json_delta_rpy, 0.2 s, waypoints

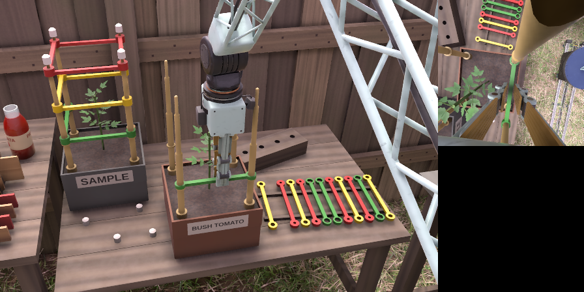R 567 -644 265, 0 0 -100, -52 86 0, 20. Base. Camera 289 210 1000, 26 -77 -58, -95 -33 1

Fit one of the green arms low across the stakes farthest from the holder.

{"arm": {"position": {"x": -0.2, "y": 0.5, "z": 16.6}, "rotation": {"roll": 0.0, "pitch": 0.0, "yaw": 0.2}, "grip": 0.14}}
